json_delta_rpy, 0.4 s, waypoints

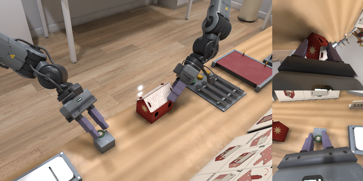R 318 -206 855, 76 22 -62, 27 -96 -1, 30. L 347 76 852, 2 -73 -69, 57 -56 61, 65. Base. Camera 712 -428 1411, -55 51 -66, 65 76 4

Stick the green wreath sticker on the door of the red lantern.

{"right": {"position": {"x": -1.3, "y": -0.6, "z": 4.0}, "rotation": {"roll": 0.0, "pitch": 0.1, "yaw": 0.0}, "grip": 0.22}, "left": {"position": {"x": -1.9, "y": 0.6, "z": -3.9}, "rotation": {"roll": 0.6, "pitch": 0.2, "yaw": -0.2}, "grip": 0.68}}
